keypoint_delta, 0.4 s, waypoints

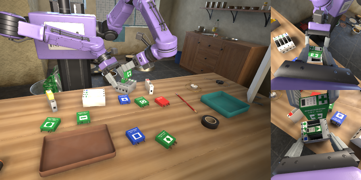R -54 342 722, 61 74 -29, -43 0 -90, 89. L -15 249 686, -69 60 41, 52 1 85, 44. Camera 382, 3 47 88, 100 -7 0

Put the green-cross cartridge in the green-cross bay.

R500500500494500490504500510 L528526514454454487478455505
